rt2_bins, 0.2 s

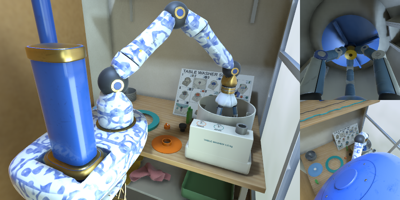R 376 -382 116, 1 0 -100, -83 -56 -1, 21, tips 0 -18 146, 18 11 147, -15 9 146. Base. Camera -499 -418 569, 83 40 -39, 43 -90 0

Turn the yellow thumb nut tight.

0 129 128 128 129 128 42 242 128 128 128 128 128 128 128 128 128 128 128 128
